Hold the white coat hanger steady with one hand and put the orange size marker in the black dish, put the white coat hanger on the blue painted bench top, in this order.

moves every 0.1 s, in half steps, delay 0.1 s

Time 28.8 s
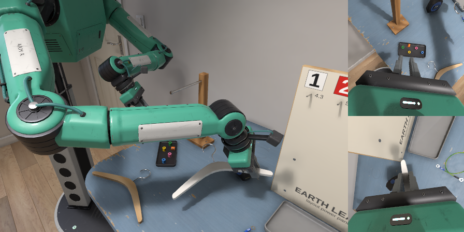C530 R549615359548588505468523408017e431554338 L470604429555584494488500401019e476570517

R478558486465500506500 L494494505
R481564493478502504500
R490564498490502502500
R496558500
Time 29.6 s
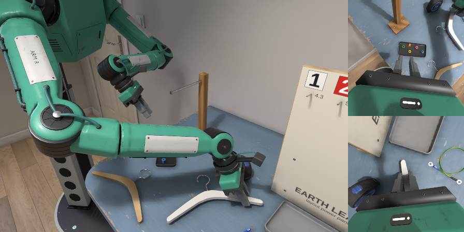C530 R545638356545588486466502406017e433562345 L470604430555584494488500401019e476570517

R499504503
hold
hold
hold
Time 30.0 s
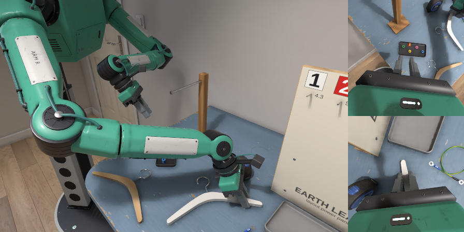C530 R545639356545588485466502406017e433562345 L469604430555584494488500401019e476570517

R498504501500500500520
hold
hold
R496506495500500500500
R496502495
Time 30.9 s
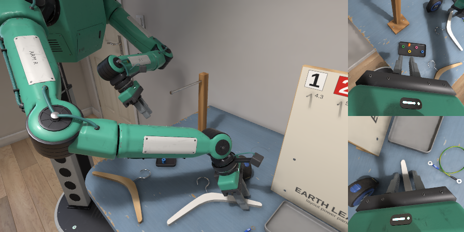C530 R544636356546588486467502406037e432561343 L470604429554584494488500401019e476570517

R478424510 L497498504
R476420509
R474412510
R474414510
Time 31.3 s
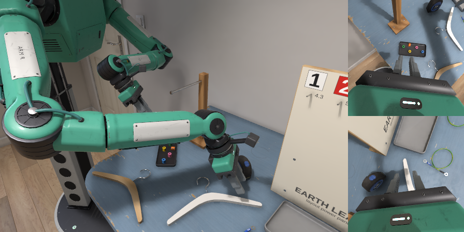C530 R539619358546588486467502406037e426554335 L470604430555584494488500401019e476570517

R483444506
R493480503 L499498503
hold
R501498502
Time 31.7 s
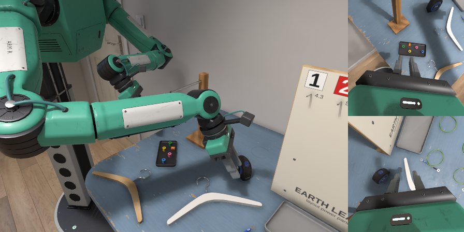C530 R536609359546588486467502406037e425551333 L470604430555584494488500401019e476570517

hold
hold
hold
R497496504
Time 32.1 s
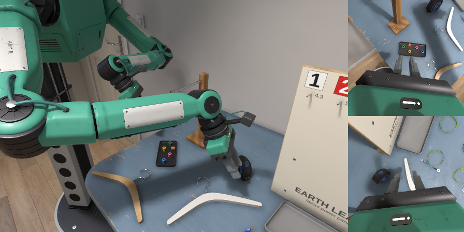C530 R536609359546588486467502406037e425551333 L470604430555584494488500401019e476570517

hold
hold
hold
hold
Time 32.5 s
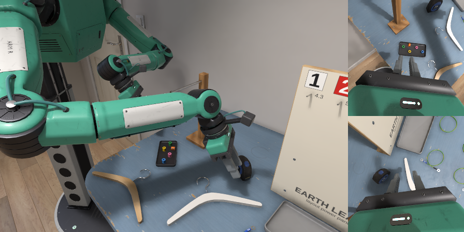C530 R536609359546588486467502406037e425551333 L470604430555584494488500401019e476570517

hold
hold
hold
hold
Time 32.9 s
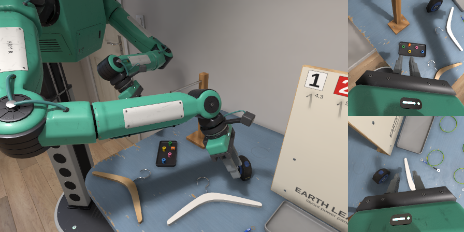C530 R536609359546588486467502406037e425551333 L470604430555584494488500401019e476570517

done
